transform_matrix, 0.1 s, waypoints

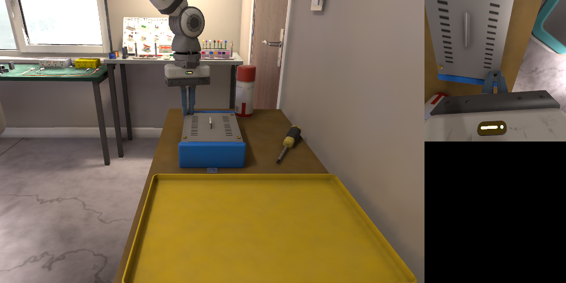R 444 495 72, 0 0 -100, -82 -57 0, 7. Camera 754 -218 332, -29 86 -41, 95 32 2
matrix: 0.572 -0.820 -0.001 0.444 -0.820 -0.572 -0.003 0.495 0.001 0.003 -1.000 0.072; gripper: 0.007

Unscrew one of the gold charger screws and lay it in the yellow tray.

matrix: 0.783 -0.622 -0.002 0.444 -0.622 -0.783 0.005 0.496 -0.005 -0.003 -1.000 0.074; gripper: 0.000
